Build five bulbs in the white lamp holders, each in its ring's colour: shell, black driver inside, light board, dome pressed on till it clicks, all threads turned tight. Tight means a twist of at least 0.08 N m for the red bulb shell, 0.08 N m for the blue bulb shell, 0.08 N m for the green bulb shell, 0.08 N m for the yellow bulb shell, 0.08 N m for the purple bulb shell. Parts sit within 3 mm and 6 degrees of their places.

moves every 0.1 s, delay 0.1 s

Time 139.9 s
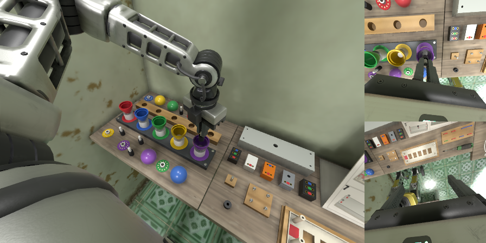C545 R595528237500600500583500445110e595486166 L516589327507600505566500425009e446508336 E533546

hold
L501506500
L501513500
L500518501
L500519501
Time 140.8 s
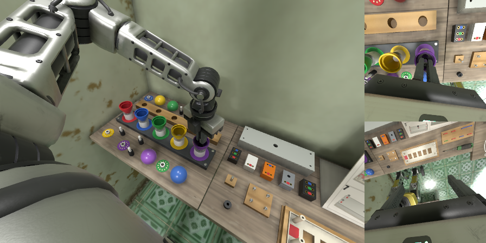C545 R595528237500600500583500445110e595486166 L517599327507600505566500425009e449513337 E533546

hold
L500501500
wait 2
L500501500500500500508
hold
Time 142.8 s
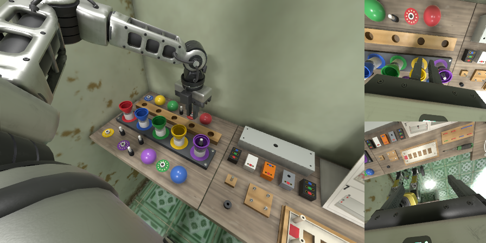C545 R595527237500600500583500445110e595486166 L509593353503600503578499438022e441514336 E533546

L485519549499490501500
L486519547499490501500e516514505
L489518541499492501500
L491516534500494501500
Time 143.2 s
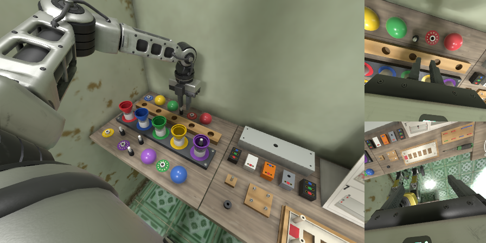C545 R595527237500600500583500445110e595486166 L502602375501600501586500450023e445520338 E533546

L494513522500496500500
L497509512500497500500
L498505505
hold
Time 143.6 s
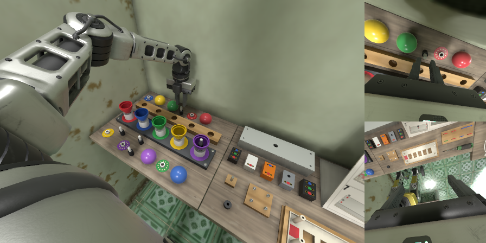C545 R595528237500600500583500445110e595486166 L500607385500600499590499456023e451526339 E533546

hold
hold
hold
L500505500
L500511500
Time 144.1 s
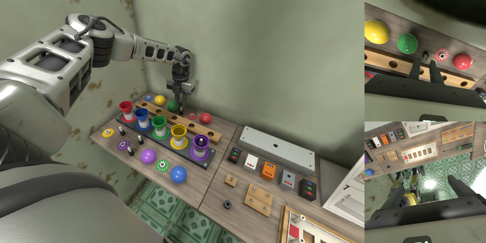C545 R595528237500600500583500445110e595486166 L499608386500600500590500456023e451526339 E533546

L500514500
L500512500
L500509500
L501505500
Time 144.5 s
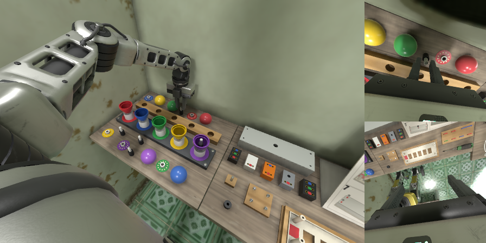C545 R595528237500600500583500445110e595486166 L499613385500600500590500456023e452529339 E533546

hold
L500501500
L499500500500500500485
hold
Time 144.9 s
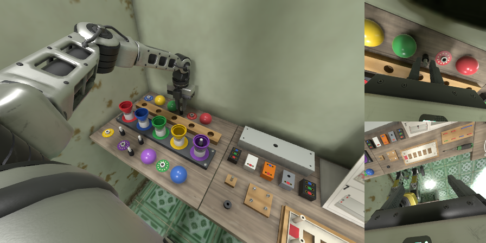C545 R595528237500600500583500445110e595486166 L499614385500600500590500456023e453530339 E533546

hold
hold
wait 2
L500490499
L500479495
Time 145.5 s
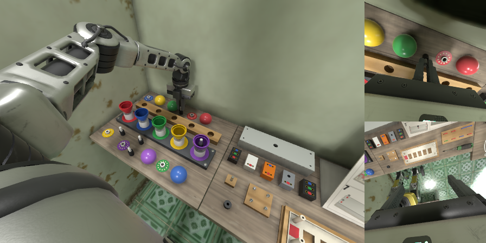C545 R595528237500600500583500445110e595486166 L499614385500600500590500456009e452530339 E533546

L500470484
L499465472
L498467463
L498472458e472486493
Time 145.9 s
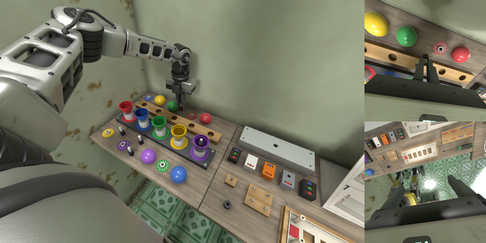C545 R595528237500600500583500445110e595486166 L499602379500600500590500456009e445522338 E533546

L498477455e473490492
L498480453e478489492
L498483452
L498486453
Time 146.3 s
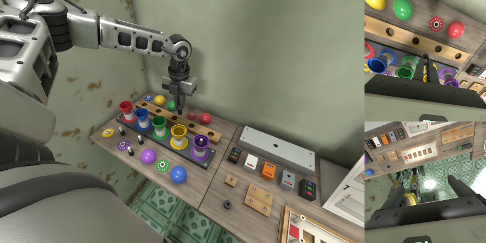C545 R595528237500600500583500445110e595486166 L498591359500600500590500456009e433516335 E533546

L498492458
L499498467
L500504479
L500507490
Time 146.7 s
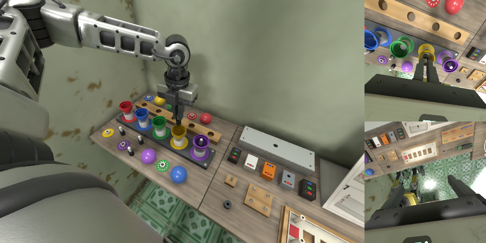C545 R595528237500600500583500445110e595486166 L497588342500600500590500456009e428514333 E533546

L500506496
hold
hold
hold
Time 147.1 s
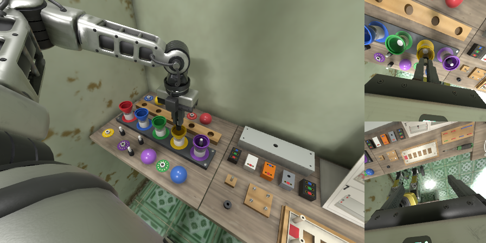C545 R595528237500600500583500445110e595486166 L497590339500600500590500456009e428515333 E533546

hold
L500507501
L500513501
L500517501
L500518500
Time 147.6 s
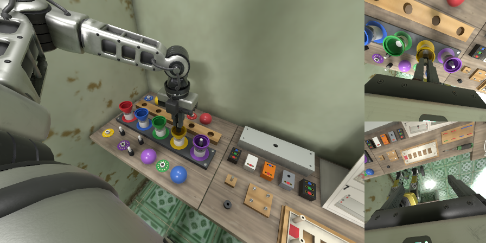C545 R595528237500600500583500445110e595486166 L497593339500600500590500456009e429516333 E533546

L499517499e505503502
L500514500
L501509500
L500506500
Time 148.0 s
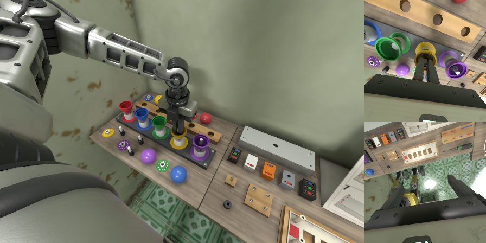C545 R595527237500600500583500445110e595486166 L497600339500600500590500456009e430518334 E533546

hold
hold
hold
L500501501500500500508
hold
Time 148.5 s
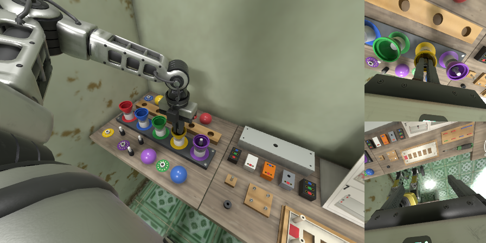C545 R595527237500600500583500445110e595486166 L497601339500600500590500456009e431518334 E533546

hold
hold
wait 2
L500489500
L498478500
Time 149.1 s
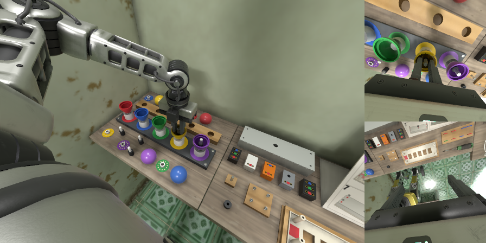C545 R595527237500600500583500445110e595486166 L497600339500600500590500456017e431518334 E533546

L491474498
L481478495
L467490492
L455504489500500500506
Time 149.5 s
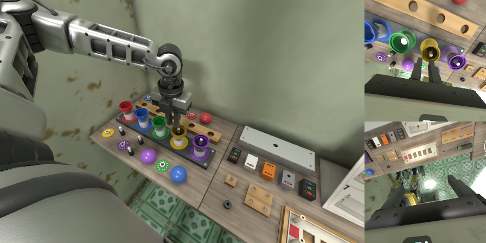C545 R595527237500600500583500445110e595486166 L491590338500600500590500456017e424516331 E533546

L450514488
L451519488
L452521488
L453522489
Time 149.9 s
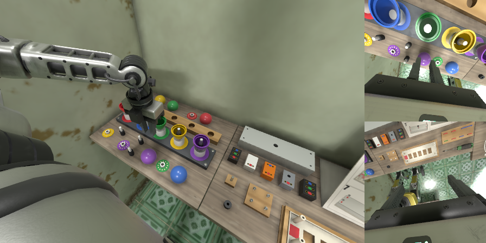C545 R595527237500600500583500445110e595486166 L470597333501600500590499456023e403525319 E533546

L460521491e472518462
L468519492e480509469
L479515495
L489511498
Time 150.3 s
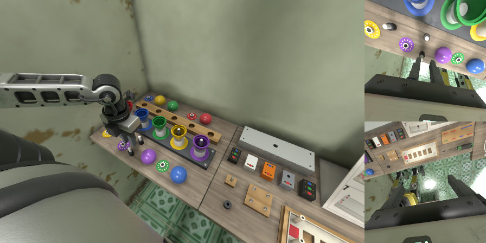C545 R595528237500600500583500445110e595486166 L454606329500600500590500456023e390533302 E533546

L496505500
hold
hold
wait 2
L499506499
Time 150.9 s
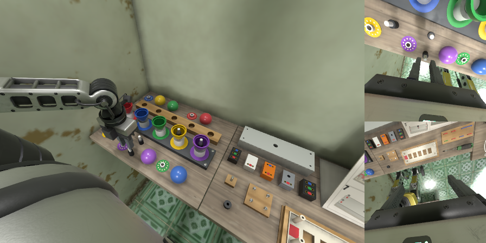C545 R595528237500600500583500445110e595486166 L452608329500600500590500456023e389534299 E533546

L499511499
L499513500
L500512500
L500509500
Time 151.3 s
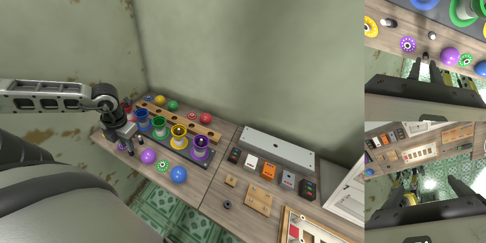C545 R595528237500600500583500445110e595486166 L452611329500600500590500456023e389534300 E533546

L500505500
L500502500
L500501500
hold
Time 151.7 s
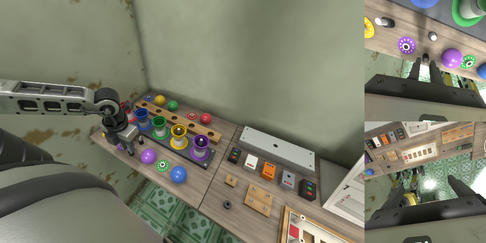C545 R595528237500600500583500445110e595486166 L452614328500600500590500456023e390533301 E533546

L500500500500500500485
hold
hold
hold
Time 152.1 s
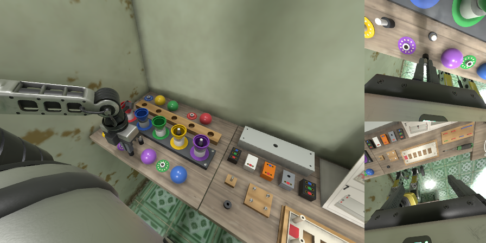C545 R595528237500600500583500445110e595486166 L452614329500600500590500456009e390533301 E533546

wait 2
L501489500
L502477502
L509465508
L516458514
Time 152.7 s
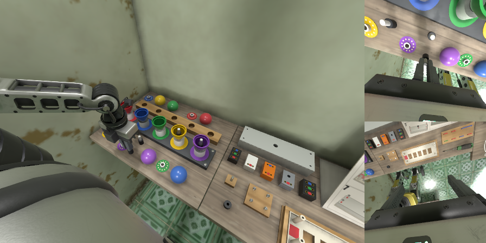C545 R595528237500600500583500445110e595486166 L452609329500600500590500456009e389533300 E533546

L525461521
L531468526
L535474530
L536480531
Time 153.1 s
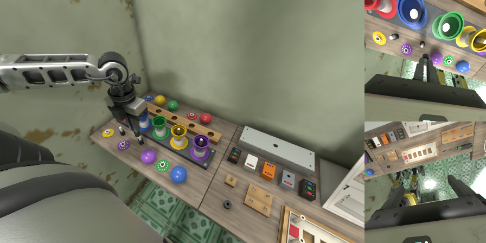C545 R595528237500600500583500445110e595486166 L462593337500600500590500456009e396530310 E533546

L532489528
L527498523
L517504515
L507508507
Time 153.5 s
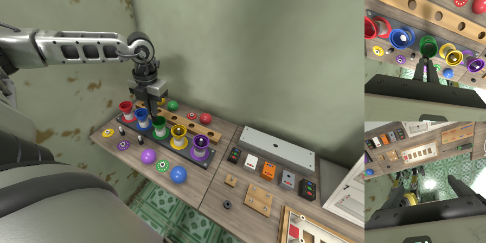C545 R595528237500600500583500445110e595486166 L476588349500600500590500456009e409525324 E533546

L501506502
hold
hold
L500500500
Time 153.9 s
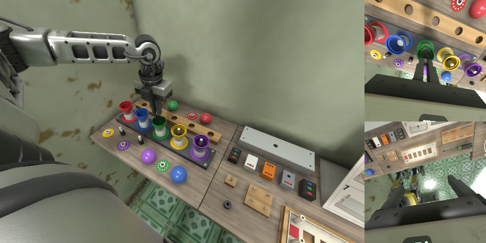C545 R595528237500600500583500445110e595486166 L478590351500600500590500456009e411525325 E533546

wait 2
L500507500
L500513501
L500517501
L501518500
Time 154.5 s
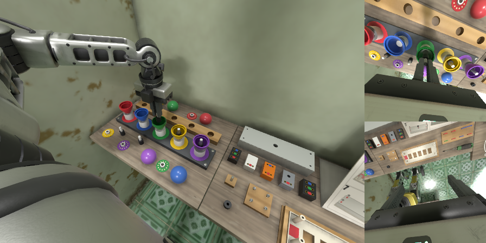C545 R595528237500600500583500445110e595486166 L478593351500600500590500456009e412525325 E533546

L500517499
L500514499
L500510500
L500505501
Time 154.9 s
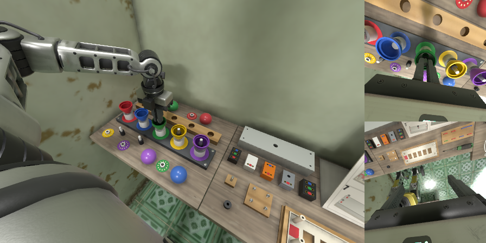C545 R595528237500600500583500445110e595486166 L478600351500600500590500456009e413527326 E533546

L500502500
hold
hold
L499502500500500500508
hold
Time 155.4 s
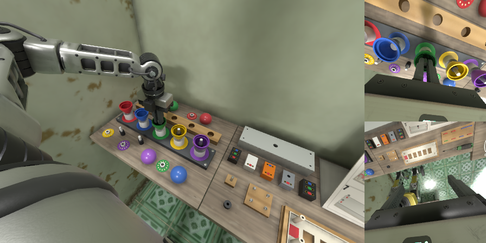C545 R595528237500600500583500445110e595486166 L478601351500600500590500456009e413527326 E533546

hold
hold
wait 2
L500492500
L499484500
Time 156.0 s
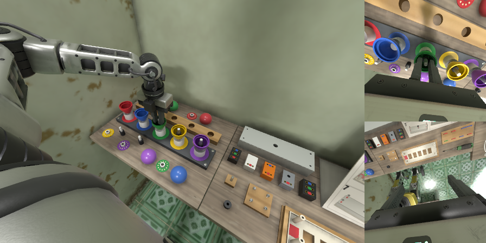C545 R595528237500600500583500445110e595486166 L478601351500600500590500456017e413527326 E533546

L496479498499501501500
L490481495497502501500
L480493490496503502500
L471506485495504503506
